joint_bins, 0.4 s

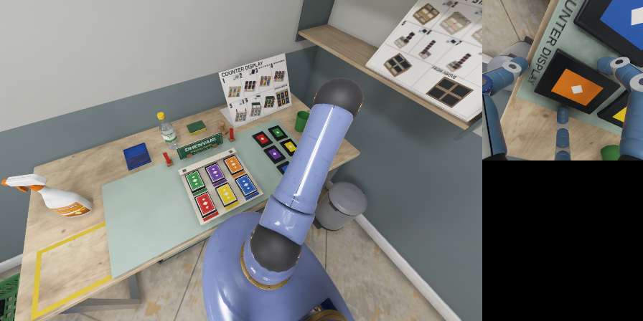R joints 56 47 -5 97 7 35 -65, 314 -417 30, 1 1 -100, 100 1 1, 92, tips 0 -54 147, 47 27 147, -47 27 147. Torso joints 544. Base. Camera 5 116 779, 52 -28 -81, -47 -88 0

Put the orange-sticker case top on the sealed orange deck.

128 131 128 127 128 126 128 153 128 132 128 124 126 128 132 125 128 128 128 128 128
